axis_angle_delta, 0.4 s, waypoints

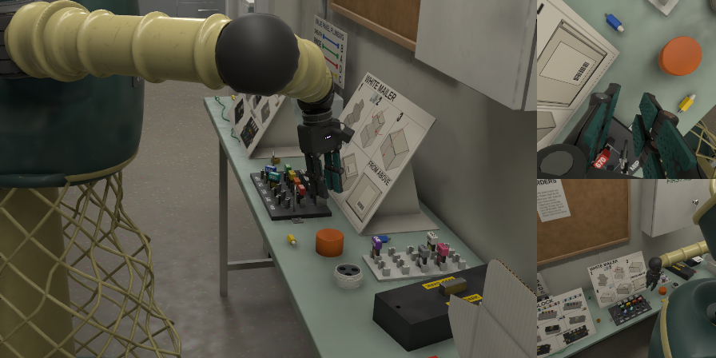R 610 35 956, 17 1 -99, -70 -71 -13, 27. Camera 741 -1325 1532, -17 91 -38, 98 20 2

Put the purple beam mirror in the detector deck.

position: 11.0 -12.0 -1.9; rotation: -0.12 0.30 -0.95 21.2
